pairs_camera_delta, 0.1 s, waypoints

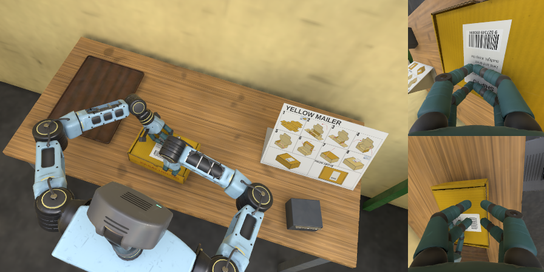R -104 102 1222, -2 28 96, -49 83 -25, 14, tips 19 -15 131, 19 15 131, -19 15 131, -19 -15 131. L -154 19 1330, 44 60 66, -82 -3 58, 0, tips 19 1 130, 19 -10 133, -19 -9 132, -19 1 128. Base. Camera 2085, 10 -47 -88

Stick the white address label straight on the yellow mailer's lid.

R: position x=+64 y=-1 z=-10 rotation rx=-2.6 ry=+1.3 rz=+5.4 grip=-1 index index_x=+0 index_y=+0 index_z=+0 middle middle_x=+0 middle_y=+0 middle_z=+0 ring ring_x=+0 ring_y=-1 ring_z=+0 | L: position x=+1 y=+12 z=-36 rotation rx=+0.2 ry=+0.0 rz=+0.1 thumb thumb_x=+0 thumb_y=-4 thumb_z=-2 index index_x=+0 index_y=+17 index_z=-8 middle middle_x=+0 middle_y=+16 middle_z=-7 ring ring_x=+0 ring_y=-5 ring_z=-2 | base forward=+0 left=+0 turn_left=+0.0
